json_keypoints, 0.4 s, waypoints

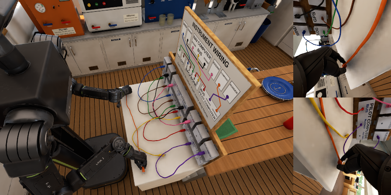R 357 -267 818, 0 -69 -72, 100 1 0, 1, tips 12 31 104, 13 52 106, 6 38 54, -8 34 49, -18 34 44. L 357 267 818, -10 69 -72, -99 -14 0, 0, tips 8 -31 103, 17 -50 106, 5 -38 53, -8 -34 48, -18 -34 44. Base. Camera 353 -406 1661, 13 56 -82, 97 -24 -1
{"right": {"points": [356.8, -184.7, 904.7, 346.5, -267.6, 817.9, 367.4, -267.4, 817.8], "thumb": [12.5, 31.1, 104.2], "index": [12.7, 51.8, 105.7], "middle": [5.6, 37.5, 53.7], "ring": [-8.3, 34.2, 48.6], "little": [-17.7, 33.6, 43.8]}, "left": {"points": [369.3, 184.9, 904.1, 347.6, 265.9, 817.7, 367.4, 268.8, 817.8], "thumb": [8.1, -31.2, 103.4], "index": [17.4, -49.5, 106.0], "middle": [5.4, -37.5, 53.3], "ring": [-8.0, -34.2, 48.0], "little": [-18.0, -34.2, 43.8]}, "base": [0.0, 0.0, 0.000]}

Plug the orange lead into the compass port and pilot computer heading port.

{"right": {"points": [367.3, -194.7, 983.9, 374.7, -275.7, 895.2, 394.6, -271.9, 895.6], "thumb": [13.4, 39.4, 101.8], "index": [14.9, 41.9, 102.3], "middle": [5.6, 37.4, 53.6], "ring": [-8.6, 35.0, 47.5], "little": [-17.6, 34.1, 43.0]}, "left": {"points": [368.6, 145.8, 953.5, 370.9, 229.8, 867.3, 390.7, 226.9, 867.3], "thumb": [13.1, -38.6, 101.4], "index": [14.8, -39.0, 102.0], "middle": [5.4, -37.4, 52.4], "ring": [-8.5, -34.8, 47.4], "little": [-17.8, -34.3, 43.8]}, "base": [0.1, 0.1, 0.000]}
